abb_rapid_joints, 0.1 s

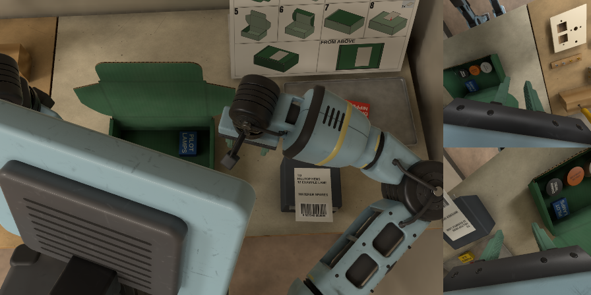R joints 135 50 -82 118 -74 101 -94, 437 -211 123, 0 1 -100, 26 97 1, 59. L joints 146 40 -82 110 -65 105 -136, 434 166 202, 0 -1 -100, 50 87 0, 30. Torso joints 325. Base. Camera 133 -169 978, 33 1 -94, 0 -100 -1
T_ROB_R: MoveAbsJ [135.0,49.7,-82.1,118.0,-74.4,100.5,-94.5], vmax, fine, tool0;
T_ROB_R: g_MoveTo 59.4;
T_ROB_L: MoveAbsJ [145.7,40.0,-81.7,109.7,-64.9,104.5,-135.7], vmax, fine, tool0;
T_ROB_L: g_MoveTo 29.9;
Set_torso [324.6];
Set_base [0.0,0.0,0.0];

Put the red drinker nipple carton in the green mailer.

T_ROB_R: MoveAbsJ [133.8,56.7,-83.3,114.2,-77.0,101.4,-84.6], vmax, fine, tool0;
T_ROB_L: MoveAbsJ [145.4,40.0,-81.9,109.7,-65.1,104.4,-135.8], vmax, fine, tool0;
Set_torso [326.3];
